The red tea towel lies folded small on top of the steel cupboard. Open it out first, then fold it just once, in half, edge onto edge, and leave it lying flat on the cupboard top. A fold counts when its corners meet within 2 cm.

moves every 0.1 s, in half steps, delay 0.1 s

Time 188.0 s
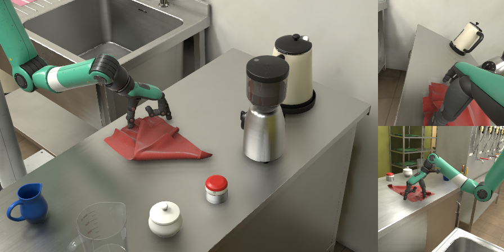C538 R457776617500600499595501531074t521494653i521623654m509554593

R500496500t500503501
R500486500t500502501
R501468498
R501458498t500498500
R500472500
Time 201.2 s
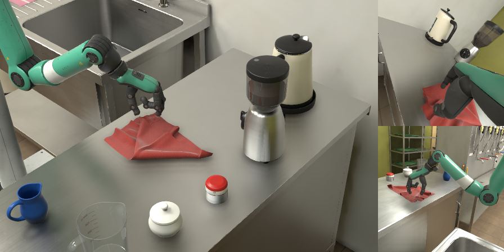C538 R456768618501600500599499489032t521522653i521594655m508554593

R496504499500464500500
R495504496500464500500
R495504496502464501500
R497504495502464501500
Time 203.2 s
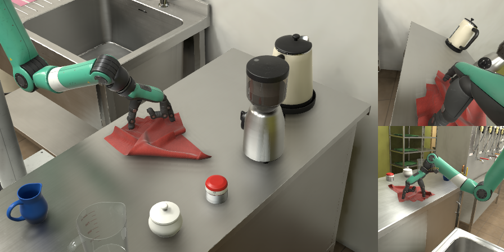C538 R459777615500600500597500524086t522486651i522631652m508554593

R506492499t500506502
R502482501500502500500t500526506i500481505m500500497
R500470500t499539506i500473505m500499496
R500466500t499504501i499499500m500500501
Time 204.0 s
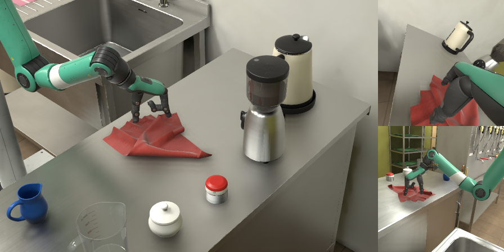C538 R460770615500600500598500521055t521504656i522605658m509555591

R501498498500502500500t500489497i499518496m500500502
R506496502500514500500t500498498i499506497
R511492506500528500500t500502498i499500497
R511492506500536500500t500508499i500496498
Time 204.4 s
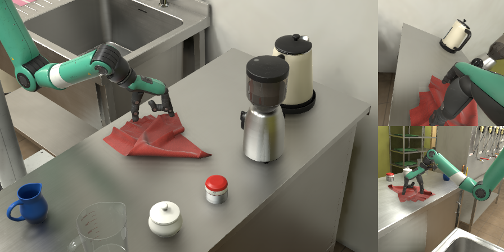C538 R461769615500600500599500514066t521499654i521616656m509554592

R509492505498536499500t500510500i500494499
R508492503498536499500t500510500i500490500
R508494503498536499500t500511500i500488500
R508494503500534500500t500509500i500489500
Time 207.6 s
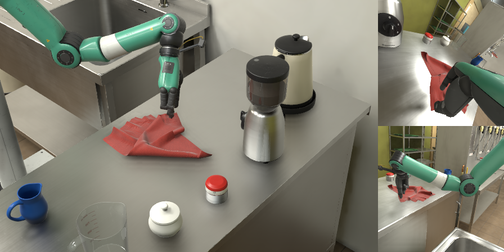C538 R476769622500600498478498403021t521529653i522587655m509554593

R499524502
R500524500
R500520500
R500512500
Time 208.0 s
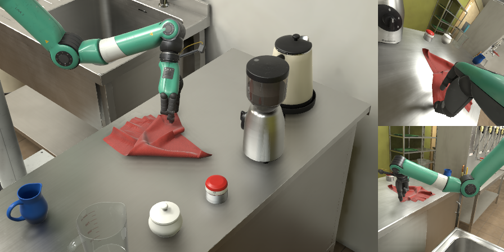C538 R476775622500600499477499403021t521529653i522587655m509554593

R500506500
hold
R500502500
hold
Rt500503500i500497500
R500502497t500505500i500495500
R498502493
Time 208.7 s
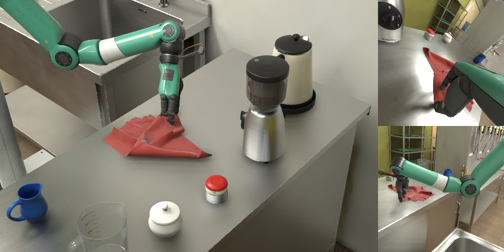C538 R476776622500600499478499403021t521530653i522587655m509554593

R497502490t500505500i500495500
R499502492t500504500i500495500
R498502493499500502500i500495500
R498502493t501504500i501495500
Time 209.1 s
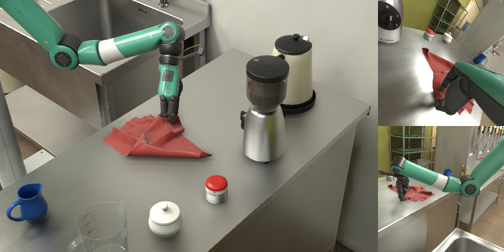C538 R476776621500600499477499403012t521535653i523580655m509554593

R497502490497500500500t500504500i500495500
R497502490t500504500i500495500
R498502493t500504500i501495500
R498502493t500504500i501495500
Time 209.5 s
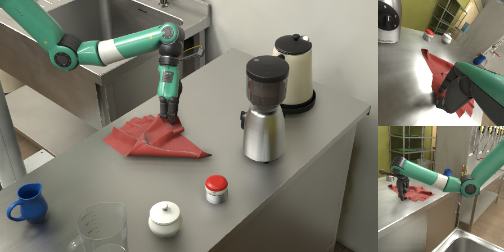C538 R475776619500600498478498403005t521539653i524574655m509554593

Rt500504500i501495500
Rt500504500i500495500
R498502499t500504500i500495500
Rt500504500i501494499
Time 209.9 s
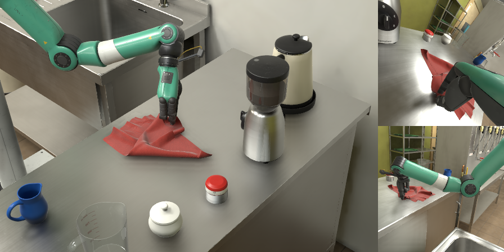C538 R475776618500600498478498403000t521544653i525569655m509554593

Rt500505500i501494499
Rt500505500
Rt500503499i500496499
Rt501509497i502490497m500500498
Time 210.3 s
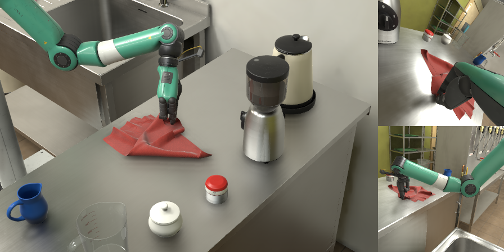C538 R475776618500600498478498403000t521546654i525566655m509554593

R498500499500498500500t501514495i502486495m500499496
R497482490502490501500t502515496i503485495
R495460481503484500500m500500496
R495454481503482500500m500500496
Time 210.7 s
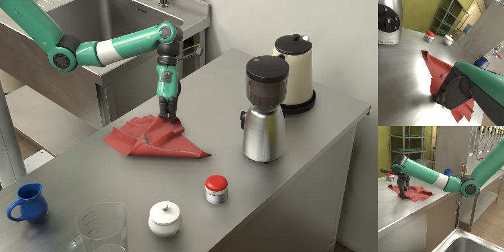C538 R475773616500600499483499402000t522546654i525565655m509554589

R494462485503484500500t501515495m500500496
R497478490m500500496
Rm500500496
Rm500500496
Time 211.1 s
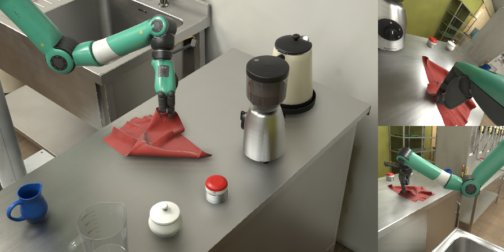C538 R474766613500600500491500400000t522546654i526565655m509554584

Rm500500496
Rm500501497
R497488490500498500500
R496466473498492499500m500502499
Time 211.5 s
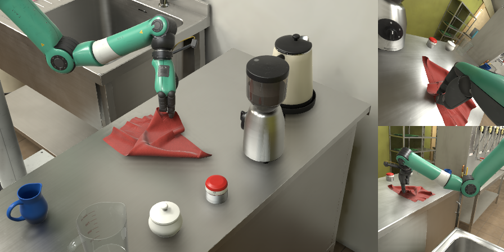C538 R474766613500600500491500400000t522546654i526565655m509555580

R494448457497488500500
R491436444496486499500
R492430440496482499500
R492426440494480501500
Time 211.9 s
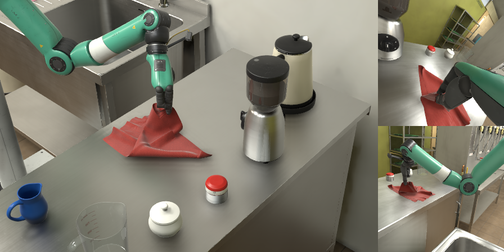C538 R472754603501600498501498400000t522546654i526565655m509556579

R492428440493478499500
R487430439493476499500
R477438438493476499500
R463452437493474499500
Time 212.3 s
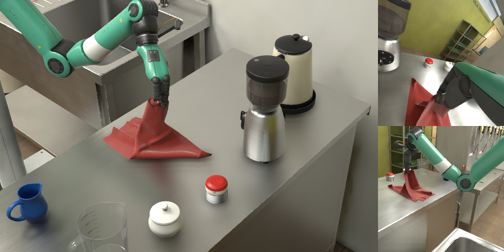C538 R470738589502600493519493402000t522546654i526565655m509556579

R442478444493474499500
R430510457491472498500
R421526465491470498500
R415520463493470499500
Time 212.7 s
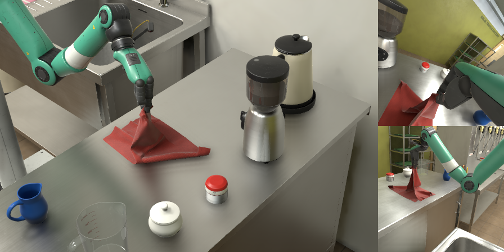C538 R456735577504599488540487409000t522546654i526565655m509556579

R414512460493470499500
R416512458491470498500
R419522461491470498500
R425538466492470501500
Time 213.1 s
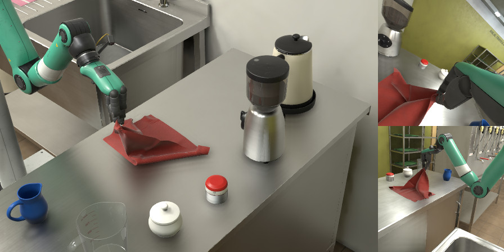C538 R438739568509598483560481422000t522546654i526565655m509556579

R431554471492470501500
R436566474493470499500
R444570468491470498500
R457568455491470498500
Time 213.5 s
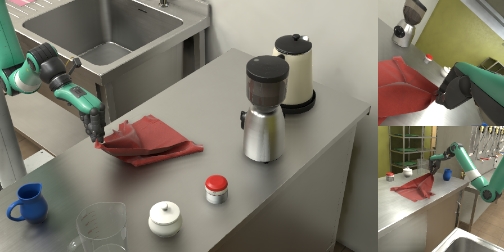C538 R423751562514597480576477440000t521546654i527565655m509556579

R470552461494478501500
R487522482
R498502496i501486495
R501500498500500500500
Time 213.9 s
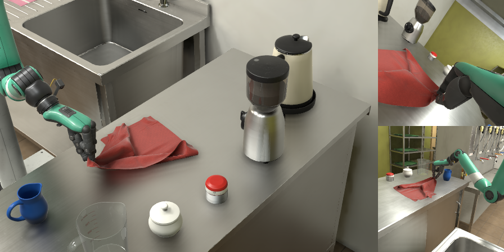C538 R417760555517596478583474451000t521546654i526564655m509556579

hold
hold
hold
R505510468497494500500
R511520435496488499500
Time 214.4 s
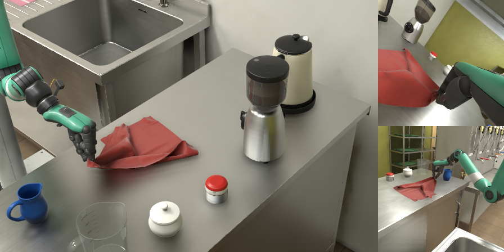C538 R418760555517596478583474451000t521546654i525565655m509556579

R516522416496482499500
R521518412493476499500
R525516408493474499500
R527514409493474499500
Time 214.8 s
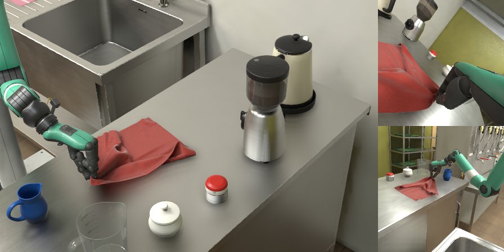C538 R421765538520595477589473464000t521546654i525564655m509556579

R527514409491474498500
R526512410491474498500
R524510419494480498500
R522510431496484499500
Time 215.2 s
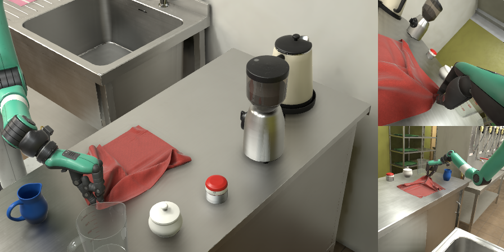C538 R428768518525594477594471484000t521546654i525564655m509556579

R515508446496490499500
R512504459496494499500
R507502478
hold
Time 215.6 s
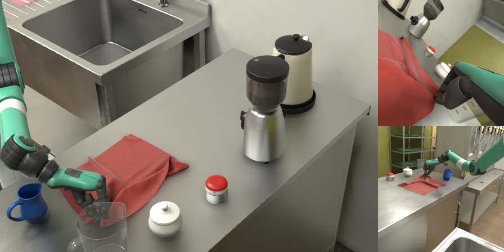C538 R431770505528593477595470494000t521546654i525564655m509556579

R499500502500500500500
hold
R500500500
hold
R500500500496492502500
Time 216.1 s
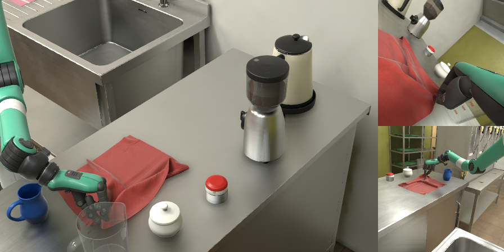C538 R432770504528593477595470494000t521546654i525564655m509556579

R500502500488480506500
R500502500484474508500
R500502503484472508500
R500500503482472506500
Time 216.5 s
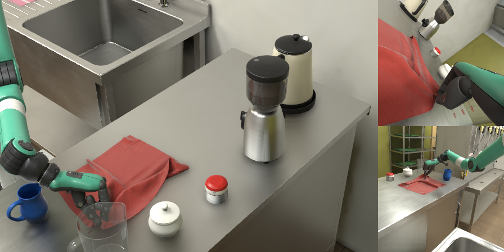C538 R432770504528592472596474512000t521546654i525564655m509556579

R499502502481470508500
R499502502483470509500
R500500500483472509500
R500502503483472509500
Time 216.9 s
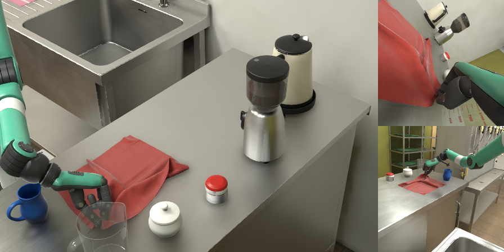C538 R432770504530589466592483536000t520546654i525564655m509556579

R500502503484472508500
R499502502484472508500
R497502500483472509500
R500502500487478507500
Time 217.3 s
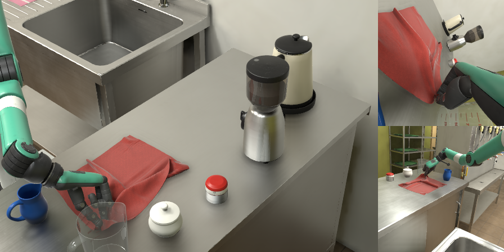C538 R432771504533586460582495557000t520546654i525564655m509556579

R500502500495490503500
hold
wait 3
Rt502507497i501495498m500499503
Rt502494499i498513501m500498509
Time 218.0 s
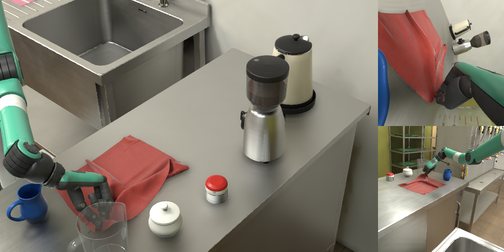C538 R432771504534585459578500563000t520546654i525564655m509556579

Rt501485499i497521500m500499509
Rt501483500i496524500m500500508
Rt500488501i498515499m500500507
Rt500495500i499506499m500499504
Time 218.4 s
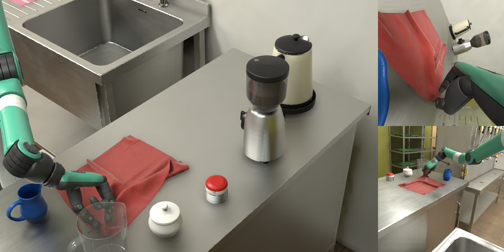C538 R432771504534585459578500563014t521534653i523582655m509555588

Rt500499500m500500502
hold
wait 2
R500498500i500499500
hold
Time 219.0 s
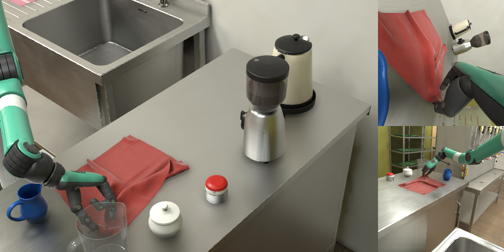C538 R432771504534585459578500563022t521529653i522587654m509554592

R500494500
R500488500
R498476503
R494460508
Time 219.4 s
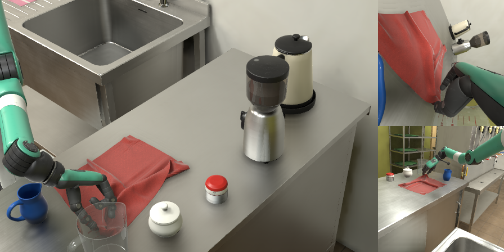C538 R432770504534585459578500563021t521529653i522587654m509554592

R488446518
R484442526
R489464517
hold
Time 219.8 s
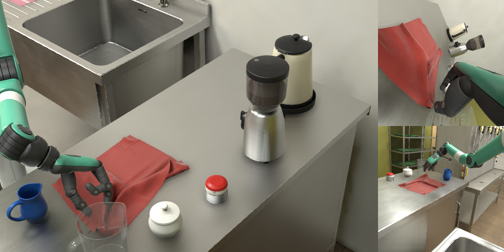C538 R429759508533585459578500563021t521529653i522587654m509554592

R502500501
hold
R502500504502500501500
R502502527506498505500
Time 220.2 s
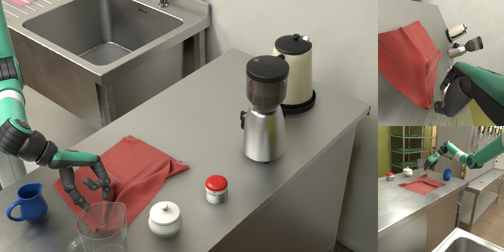C538 R429757509533585459578500563021t521529653i522587654m509554592

R503504554513498510500
R505506571519500518500
R506508576523498523500
R507508575526498526500
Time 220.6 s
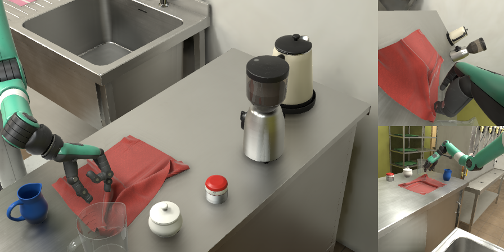C538 R429759519527591467577500563021t521529653i522587654m509554592

R507508572528498525500
R504510572527498524500
R501514575527498524500
R499518571522498520500
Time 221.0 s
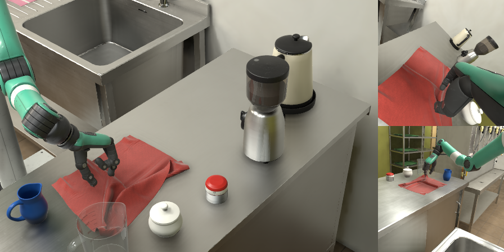C538 R430761537510598485576502565021t521529653i522587654m509554592

R497520564516498515500
R493520553509500507500
R494516539505500504500
R495508522
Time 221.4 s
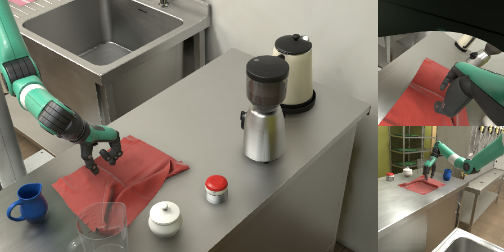C538 R428765551498600497575503566021t521529653i522587654m509554592

hold
hold
hold
hold
R500516500
